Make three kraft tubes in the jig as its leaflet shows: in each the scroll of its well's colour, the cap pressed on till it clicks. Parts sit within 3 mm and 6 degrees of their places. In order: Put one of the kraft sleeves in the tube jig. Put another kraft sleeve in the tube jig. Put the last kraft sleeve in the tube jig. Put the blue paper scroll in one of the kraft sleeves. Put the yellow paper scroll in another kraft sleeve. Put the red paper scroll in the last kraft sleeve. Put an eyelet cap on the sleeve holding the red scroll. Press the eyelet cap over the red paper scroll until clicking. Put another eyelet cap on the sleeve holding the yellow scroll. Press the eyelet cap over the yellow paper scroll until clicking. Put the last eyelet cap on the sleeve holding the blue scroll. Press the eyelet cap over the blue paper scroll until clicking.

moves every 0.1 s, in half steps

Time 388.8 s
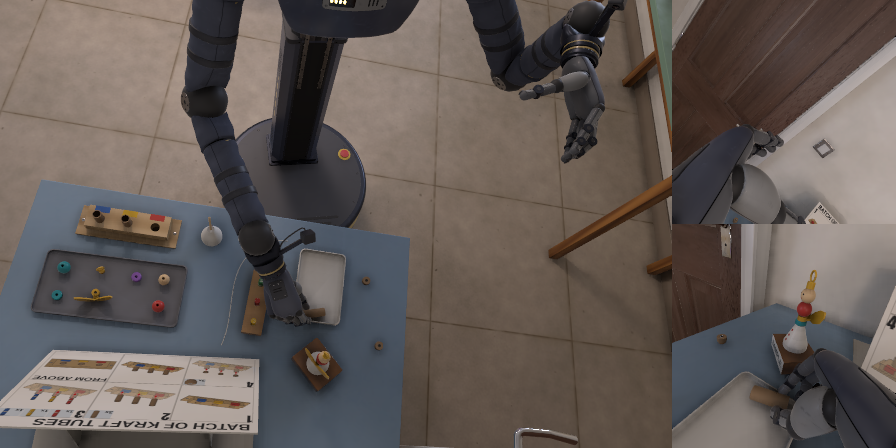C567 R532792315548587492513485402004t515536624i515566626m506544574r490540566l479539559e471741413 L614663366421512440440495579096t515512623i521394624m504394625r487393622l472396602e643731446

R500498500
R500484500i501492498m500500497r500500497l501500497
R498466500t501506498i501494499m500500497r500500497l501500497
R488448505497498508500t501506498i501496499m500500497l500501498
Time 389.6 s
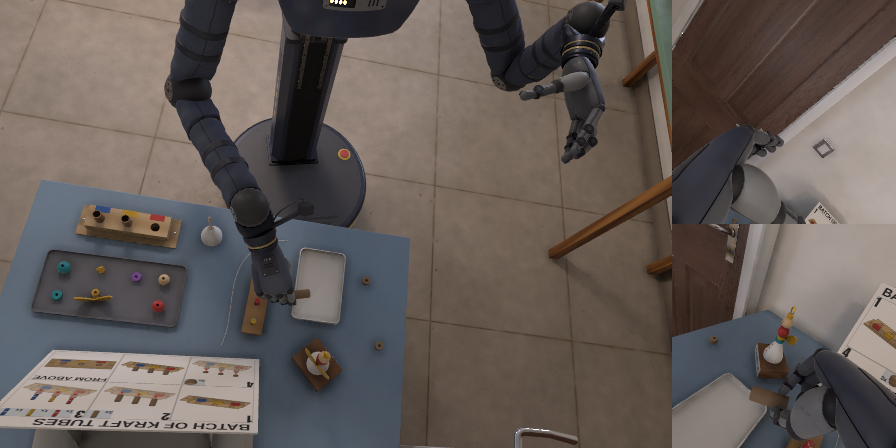C567 R519771322528595489519483403004t515536624i516565625m506544567r490541560l479540555e462741419 L614663366421512440440495580096t515512623i521394624m504394625r487393622l472396602e643731446

R412420552491492545500t501506499l500501499
R408428555490492547500t501507498i501493499m500500499r500501499
R405438557490492549500t501508497i501493498r500501498
R401446559490492553500i501492498m500501498l500500499
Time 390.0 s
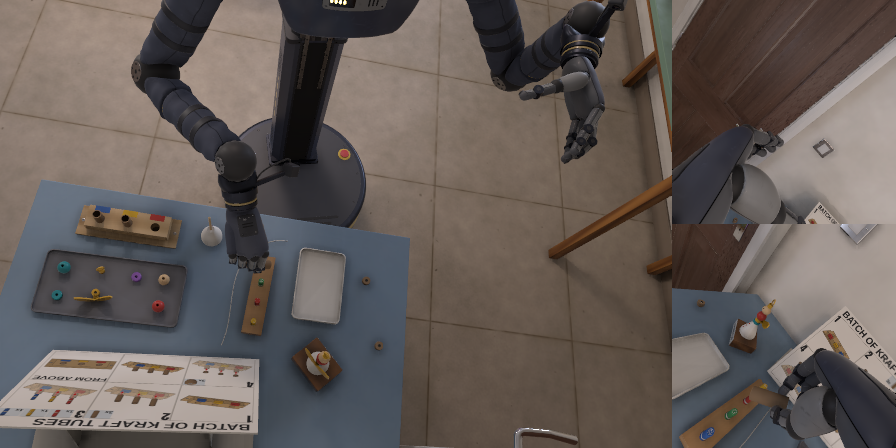C567 R499756334494598482530484406003t515536624i515564626m506544567r490542559l478541554e446736424 L614663365421512440440495580096t515512623i521394624m504394625r487393622l472396602e643731446

R397458560490492553500t501508498r500501498l500500499
R393472564490492553500
R391488564490492553500
R391512564490492551500
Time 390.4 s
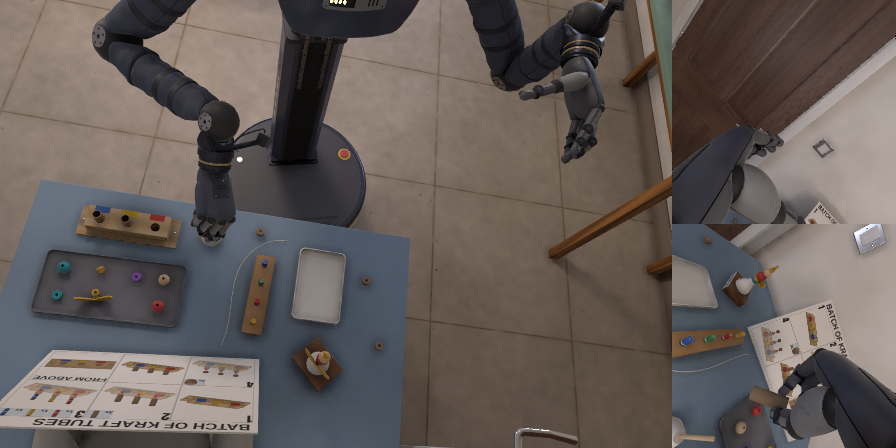C567 R475751347459587473540490409003t515536625i515564625m506545565r490542558l478541553e428726434 L614663366421512440440495580096t515512623i521394624m504394625r487393622l472396602e643731446

R393534562490492549500
R401560557493492542500e442436574
R414580548493494534500e465454566
R437582535494496524500t501507498i501494499l501500499e490482549
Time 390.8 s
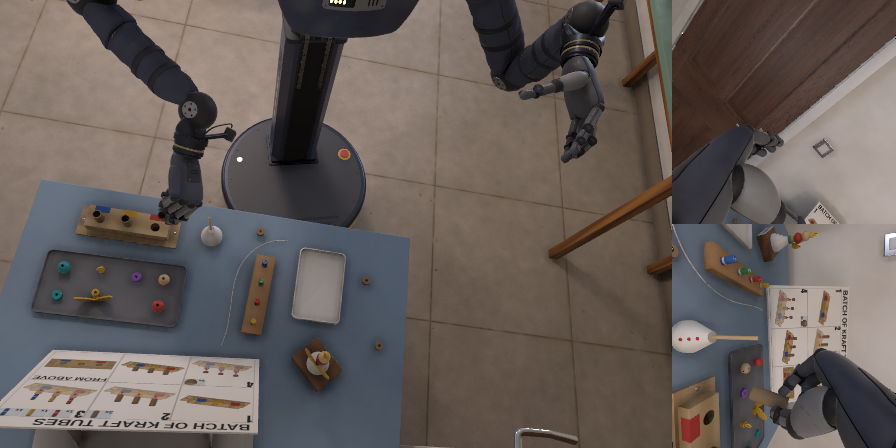C567 R454764358439571466547498412003t515536625i515564625m506545565r490542558l478541553e416713449 L614663366421512440440495580096t515512623i521394624m504394625r487393622l472396602e643731446

R460572523497498516500t500505498i500496499r500500501l501500500
R475556514499500510500m500499501l501500501
R483540509m500499502r500499502
R494522506500500502500i501495499l500499502
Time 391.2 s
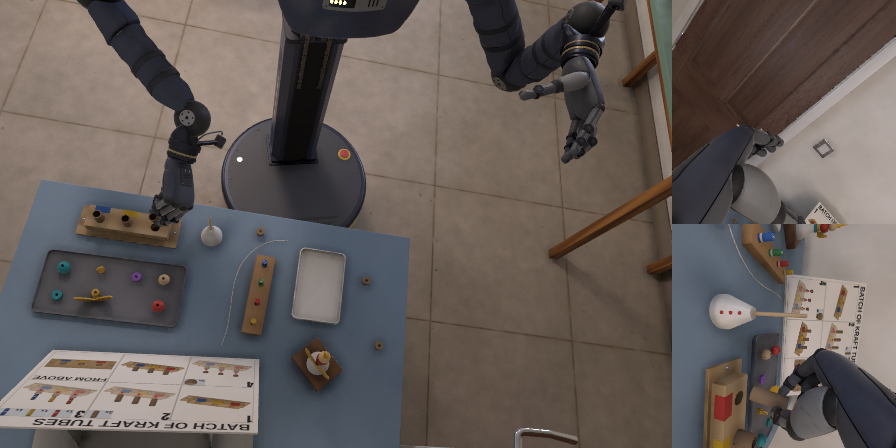C567 R449774361435567465547500412003t515536624i515565626m506544566r490542559l479541554e417714455 L614663366421512440440495580096t515512623i521394624m504394625r487393622l472396602e643731446

R498508502
hold
hold
R488506499496500498500
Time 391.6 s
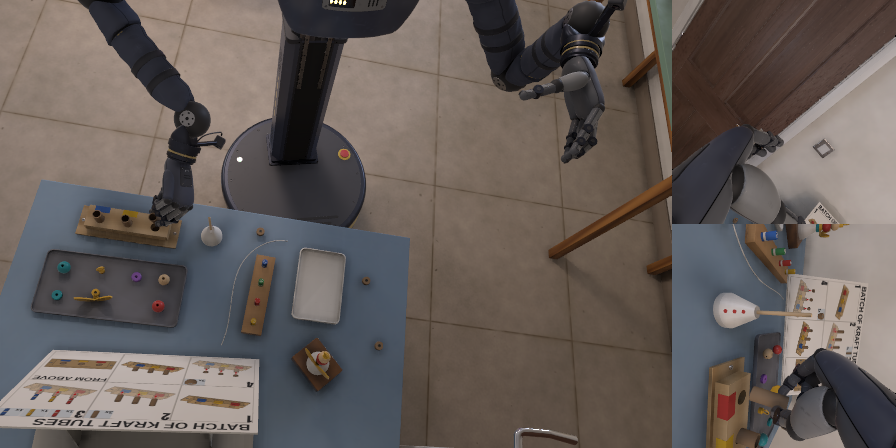C567 R449775361435567464547499412003t515536624i515565626m506544567r490541560l478540555e418715456 L614663366421512440440495579096t515512623i521394624m504394625r487393622l472396602e643731446

R478512498494502496500
R482516499496502498500
R492514497
R498514498
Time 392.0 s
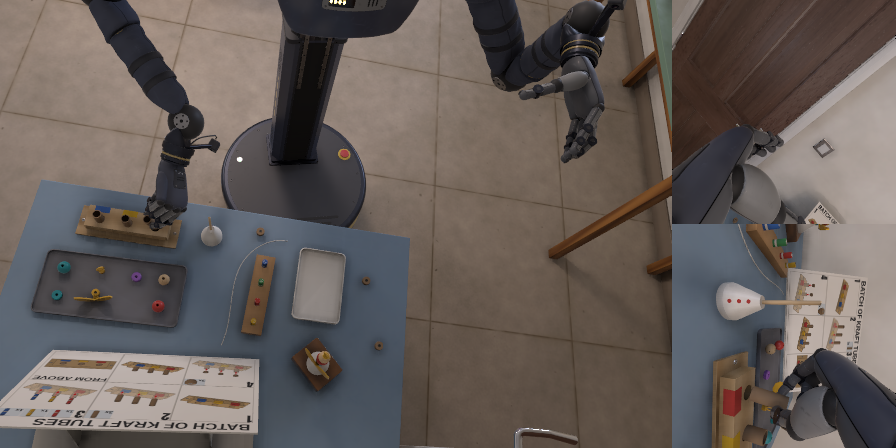C567 R445778361435567463546496411003t515536624i515565626m506544567r490541560l478540555e418715457 L614663366421512440440495580096t515512623i521394624m504394625r487393622l472396602e643731446

R498512500
R498508500498500502500
R498506500498500504500
R500506500495500508500
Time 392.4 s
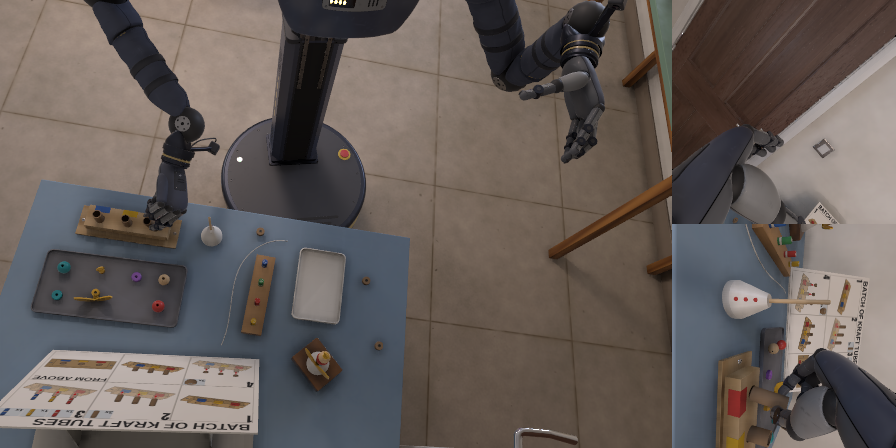C567 R445780360434565463546496411003t515536624i515565626m506544567r490541560l478540555e419716458 L614663366421512440440495580096t515512623i521394624m504394625r487393622l472396602e643731446

R502508502493500512500
R508512505491500517500
R512516507488500521500
R512516507488500521500
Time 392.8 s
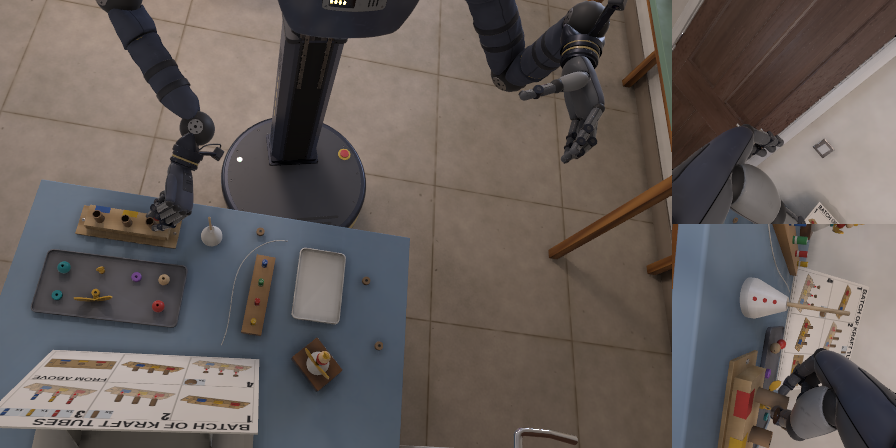C567 R447782361426553458547496412003t515536624i515565626m506544567r490541560l478540555e425722461 L614663366421512440440495579096t515512623i521394624m504394625r487393622l472396602e643731446

R510516505491500517500
R506516502493500510500t501505499m500500501r500500501
R502514500498500504500
R500508500
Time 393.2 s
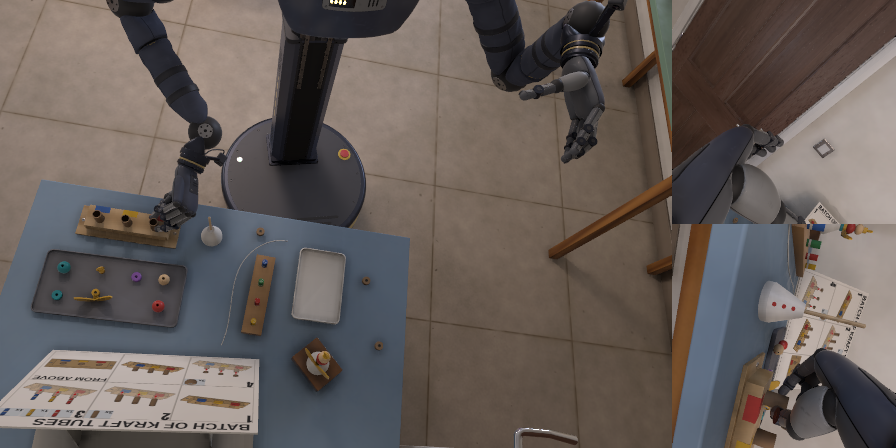C567 R447785361423547457547496412003t515536624i515565626m506544568r490541560l478540555e430726462 L614663366421512440440495579096t515512623i521394624m504394625r487393622l472396602e643731446

hold
hold
Rt501504499i500496499
R500502500t500501500i500499500
Rt500499500i500501500
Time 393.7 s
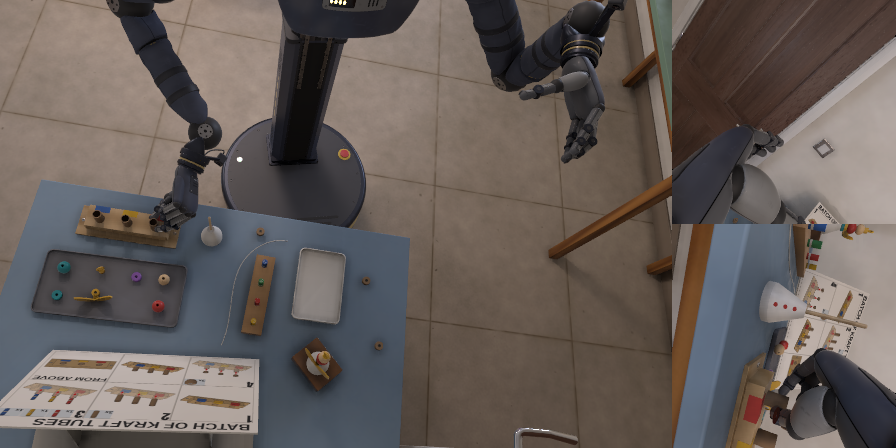C567 R447785362423547457547496412004t515535625i515565626m506544568r490541561l478540555e430726462 L614663366421512440440495579096t515512623i521394624m504394625r487393622l472396602e643731446

R500500500t500498500i500502500
R498496500t500497500i500503500
R498494500t500496500i500504500
R500482500t500491500i500504500m500500502r500500502l500500502e488488497
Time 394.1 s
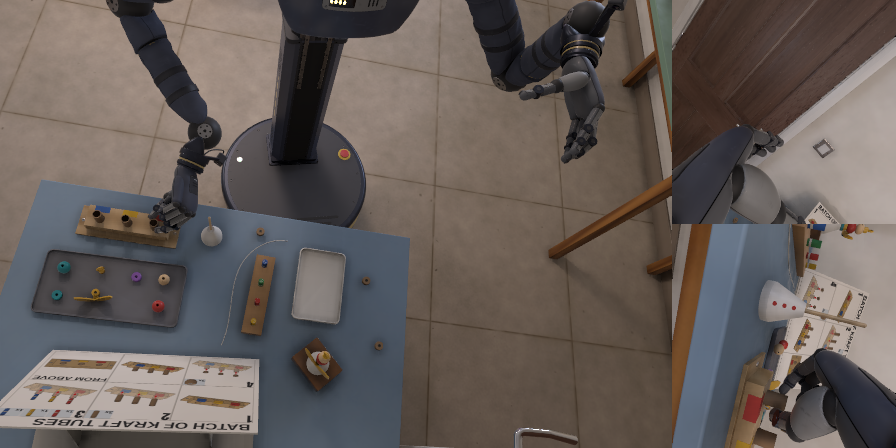C567 R447784361423547457547496412009t515532625i515569626m506544568r490541561l478540555e430726462 L614663366421512440440495579096t515512623i521394624m504394625r487393622l472396602e643731446

R502466500i500501500m500499503l501499502e482482497
R504448500500500496500i500499500m500499504l501499504e478480498
R506430498501504492500m500499503r500500502e476478500
R519404493501508484500m500500502r500500502e477480492
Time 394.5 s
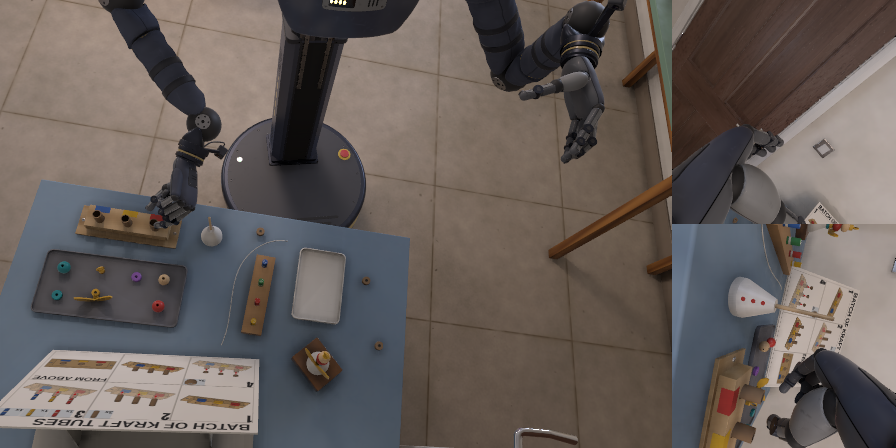C567 R448774361424549457546495411016t515525625i515570626m506542572r490541563l479539559e425722461 L614663366421512440440495580096t515512623i521394624m504394625r487393622l472396602e643731446

R531388488502512474500m500501502r500500502e485488481
R547398484503516464500e504512472
R556418478503520456500r500499501
R560446476506522452500r500499501
